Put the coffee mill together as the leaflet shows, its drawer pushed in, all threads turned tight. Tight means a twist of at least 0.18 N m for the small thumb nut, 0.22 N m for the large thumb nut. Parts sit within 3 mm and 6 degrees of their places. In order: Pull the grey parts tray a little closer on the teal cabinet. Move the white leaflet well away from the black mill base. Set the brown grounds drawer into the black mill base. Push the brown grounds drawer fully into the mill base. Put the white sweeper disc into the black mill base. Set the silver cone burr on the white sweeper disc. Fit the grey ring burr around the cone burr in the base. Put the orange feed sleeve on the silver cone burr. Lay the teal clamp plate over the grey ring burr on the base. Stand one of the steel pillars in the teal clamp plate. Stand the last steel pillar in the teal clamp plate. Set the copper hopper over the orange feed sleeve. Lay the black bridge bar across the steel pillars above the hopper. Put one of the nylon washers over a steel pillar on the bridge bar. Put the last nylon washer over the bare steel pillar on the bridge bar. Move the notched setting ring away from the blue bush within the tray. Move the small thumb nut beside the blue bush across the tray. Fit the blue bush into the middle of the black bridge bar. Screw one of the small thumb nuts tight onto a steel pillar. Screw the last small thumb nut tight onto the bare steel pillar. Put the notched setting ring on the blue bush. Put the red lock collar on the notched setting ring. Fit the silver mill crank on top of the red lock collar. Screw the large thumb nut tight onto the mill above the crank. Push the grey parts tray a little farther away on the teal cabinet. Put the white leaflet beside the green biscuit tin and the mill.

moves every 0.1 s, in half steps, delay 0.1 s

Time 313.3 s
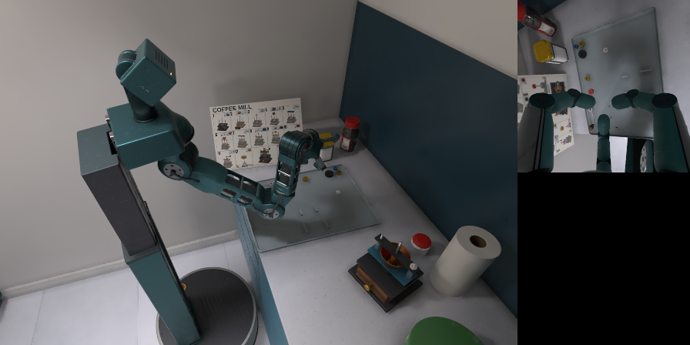C543 R545680454524591533458540419027t500477636i519511636m481511636e508699423

hold
hold
R518524512497504503500
R536550523492508508500
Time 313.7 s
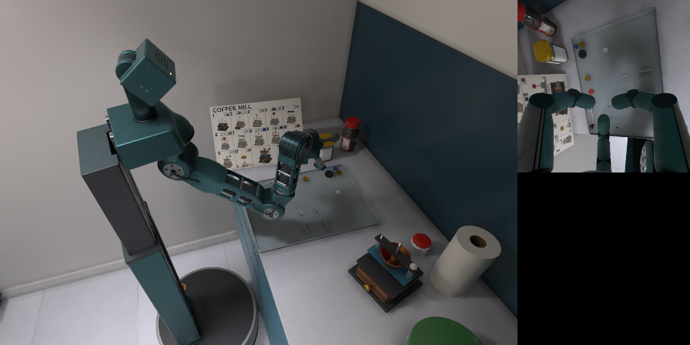C543 R546681455525591532457540419027t500477636i519511636m481511636e508699423

R548570532489512512500
R555578538487514513500
R557582538487514513500
R555582536487514511500
